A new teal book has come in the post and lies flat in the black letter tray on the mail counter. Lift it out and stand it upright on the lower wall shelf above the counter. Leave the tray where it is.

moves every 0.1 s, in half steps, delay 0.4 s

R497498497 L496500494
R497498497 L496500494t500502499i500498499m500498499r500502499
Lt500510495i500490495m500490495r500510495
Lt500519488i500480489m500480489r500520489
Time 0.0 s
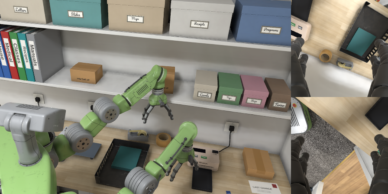C530 R552728469501600503588498548126t518426647i518574647m482574647r482426647e500689413 L522689526505600496402504479126t518574647i518426647m482426647r482574647e459654486

R497498497 Lt500523483i500475484m500475484r500525484
Lt500518485i500480486m500480486r500520486
R498500495
hold
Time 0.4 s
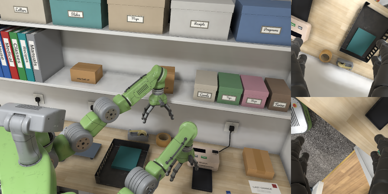C530 R552728469501600503588498548126t518426647i518574647m482574647r482426647e501688413 L522689526505600496402504479126t518579644i518421644m482421644r482579644e459653486

hold
L494502494
L487512495503502499500t500495504i500505503m500505503r500495503
L477526498506504500500
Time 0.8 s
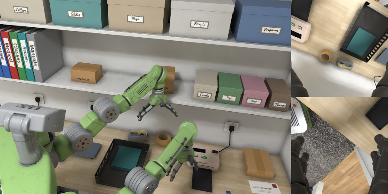C530 R552728469501600503588498548126t518426647i518574647m482574647r482426647e500688413 L522689526505600496402504479126t518601627i518399630m482399630r482601630e459653486

L466546505511508500500t500495504i500505503m500505503r500495503
L458558511513512498500t500499501i500501501m500501501r500499501
L445570512515514499500t500495503i500508505m500508505r500492505
L435580515519516500500t500498502i500502501m500502501r500498501
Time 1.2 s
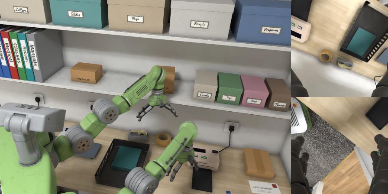C530 R552728469501600503588498548126t518426647i518574647m482574647r482426647e500689413 L520691526506600497402505480126t518599629i518400631m482400631r482600631e458654486

R497498497 L431590516520516503500t500497502i500505503m500505503r500495503
L428594517522518504500t500501500i500499499m500499499r500501499
L429596520522518504500
L429598522522518504500t500501500
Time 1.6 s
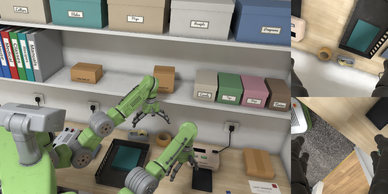C530 R552728469500600503588498548126t518426647i518574647m482574647r482426647e501688413 L512703529507600507401508488126t518594632i518406634m482406634r482594634e452672483

L429598522522518504500
L429598520521518505500
L432596518521516505500
L437590516521516507500
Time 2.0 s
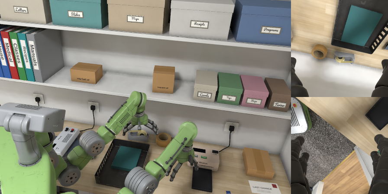C530 R552728469500600503588498548126t518426647i518574647m482574647r482426647e501688413 L497723534508597521400508502126t518594633i518407634m482407634r482593634e441696478

L447574513517512506500
L463552508511508504500
L479528505508504503500
L491512501
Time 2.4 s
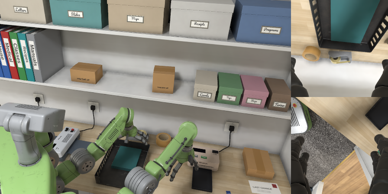C530 R552728469500600503588498548126t518426647i518574647m482574647r482426647e501688413 L484742539509593535401504516126t518594633i518406634m482406634r482594634e429719472

hold
hold
hold
hold
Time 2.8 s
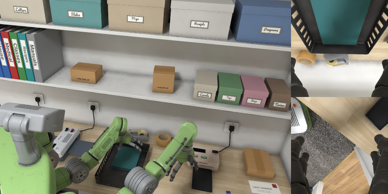C530 R552728469501600503588498548126t518426647i518574647m482574647r482426647e501688413 L477752541509591541402500521126t518594633i518406634m482406634r482594634e422730467

hold
L499496496
L498496495
L498496495
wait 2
L502512507496500501500
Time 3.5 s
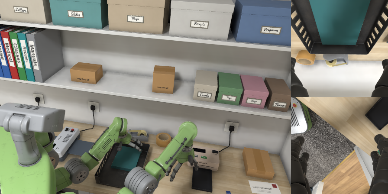C530 R552728469501600503588498548126t518426647i518574647m482574647r482426647e501688413 L477752541509591542402500521126t518594633i518406634m482406634r482594634e422731467

L505528521491500501500
L509552539487500502500
L512570551482500504500
L514582551480500503500
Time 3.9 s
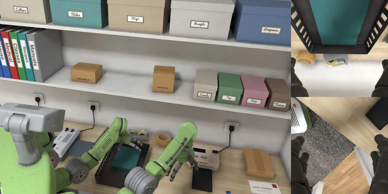C530 R552728469501600503588498548126t518426647i518574647m482574647r482426647e501688413 L477752540509591541402500521126t518594633i518406634m482406634r482594634e422730466

L511584548480500503500
L506586536482500504500
L505580527482500502500
L502562518487500502500
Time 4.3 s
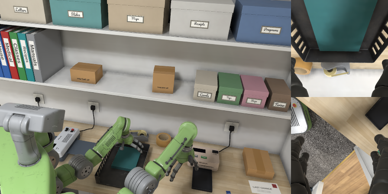C530 R552728469501600503588498548126t518426647i518574647m482574647r482426647e501689413 L479764549506595531402500521126t518594633i518406634m482406634r482594634e425730474

L500538511494500500500
L499518502498500499500
hold
hold
